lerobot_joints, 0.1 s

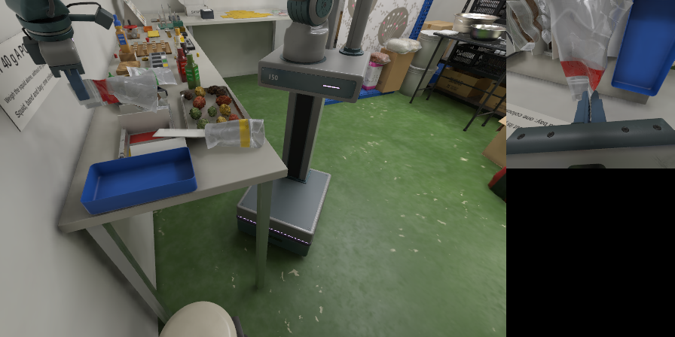R joints 31 58 18 53 148 -75 -159, 658 -323 1031, -12 -24 -96, 52 81 -26, 2. Torso joints 601. Base. Camera 938 211 1236, -68 -31 -66, -42 91 0
{"j1.pos": 31.1, "j2.pos": 57.8, "j3.pos": 18.1, "j4.pos": 52.9, "j5.pos": 148.2, "j6.pos": -74.8, "j7.pos": -159.1, "grip.pos": 2, "t1.pos": 600.7, "forward.pos": 0.0, "left.pos": 0.0, "turn_left.pos": 0.0}

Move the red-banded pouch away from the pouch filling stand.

{"j1.pos": 37.0, "j2.pos": 50.7, "j3.pos": 26.2, "j4.pos": 68.7, "j5.pos": 139.9, "j6.pos": -60.0, "j7.pos": -152.2, "grip.pos": 3, "t1.pos": 601.4, "forward.pos": -0.1, "left.pos": 0.0, "turn_left.pos": 0.0}
